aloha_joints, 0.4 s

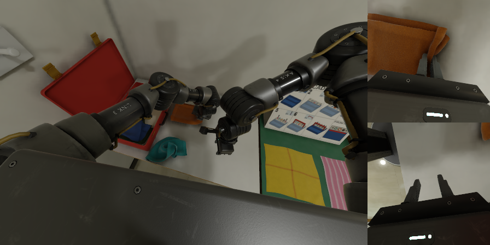R joints 98 8 -115 134 -69 -12 -67, 343 -107 962, 4 0 -100, 99 16 4, 44. L joints 75 -14 -117 51 -64 -24 -29, 603 -2 824, 40 17 -90, -10 -97 -23, 10. Torso joints 817. Base. Head 10 58. Camera 116 11 1499, 52 9 -85, 17 -98 0
[1.301, -0.243, -2.036, 0.899, -1.117, -0.419, -0.505, 0.09, 1.705, 0.145, -2.006, 2.330, -1.196, -0.211, -1.176, 0.40, 0.817, 0.000, 0.000, 0.000, 0.175, 1.013]

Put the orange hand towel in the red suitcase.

[1.305, -0.231, -2.033, 0.912, -1.120, -0.414, -0.505, 0.04, 1.706, 0.146, -2.005, 2.326, -1.195, -0.207, -1.181, 0.40, 0.817, 0.000, 0.000, 0.000, 0.175, 1.013]
